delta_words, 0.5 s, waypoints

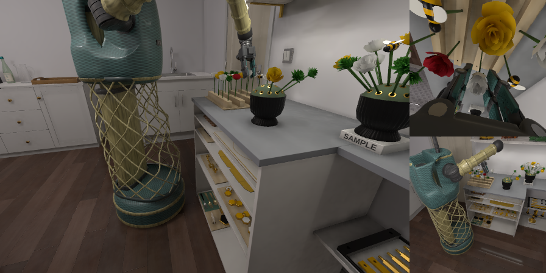R 252 95 1100, 10 92 -39, 96 1 27, 33. Base. Camera 1146, 0 40 92, 100 1 0

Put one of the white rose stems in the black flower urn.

R left 20 up 40 near 50 tipaway 2 cw 5 tipright 6 close 1 B501500500
